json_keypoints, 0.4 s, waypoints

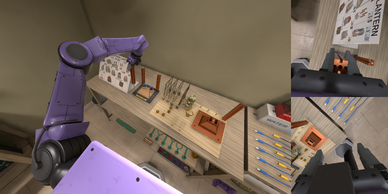R 461 -479 401, 0 0 -100, -71 -71 0, 94. L 633 408 283, 6 46 -89, 99 -14 0, 28. Base. Head 26 50. Camera 119 34 694, 58 28 -77, 44 -90 0
{"right": {"points": [460.2, -478.7, 520.7, 500.9, -438.8, 400.7, 420.3, -519.5, 400.7]}, "left": {"points": [625.2, 353.0, 389.8, 656.2, 404.7, 283.3, 608.9, 411.2, 283.4]}, "base": [0.0, 0.0, 0.000], "head": [0.455, 0.873]}

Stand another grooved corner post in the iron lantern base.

{"right": {"points": [460.8, -479.0, 520.4, 501.4, -439.1, 400.3, 420.8, -519.7, 400.4]}, "left": {"points": [625.3, 352.3, 293.5, 642.5, 405.9, 187.0, 622.7, 408.6, 187.1]}}
